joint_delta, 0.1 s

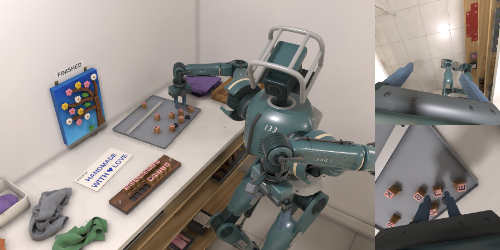R joints 99 131 -98 104 -96 91 64, 124 -627 867, 0 0 -100, -100 0 0, 33. L joints -9 129 32 98 131 -100 26, 369 348 1164, 0 0 -100, 0 -100 0, 110. Torso joints 332. Base. Camera 866 832 1927, -38 -71 -59, -88 48 -1

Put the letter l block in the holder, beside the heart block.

R500501495501498496503500 B500500500
